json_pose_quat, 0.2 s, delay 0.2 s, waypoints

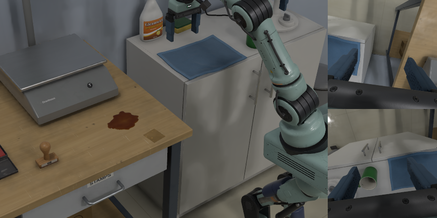R 345 -130 1048, 0 0 -100, 0 100 0, 94. L 366 278 1067, 0 0 -100, 0 100 0, 94. Camera -879 1295 1941, 64 -49 -60, -59 -81 3
{"right": {"position": [0.345, -0.130, 1.048], "rotation": [0.001, -0.001, 1.000, 0.002], "gripper": 0.094}, "left": {"position": [0.366, 0.278, 1.067], "rotation": [0.002, 0.001, -1.000, -0.001], "gripper": 0.094}}

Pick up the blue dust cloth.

{"right": {"position": [0.338, -0.212, 1.048], "rotation": [0.000, 0.000, 1.000, 0.000]}, "left": {"position": [0.415, 0.192, 1.027], "rotation": [0.000, 0.000, -1.000, 0.000]}}
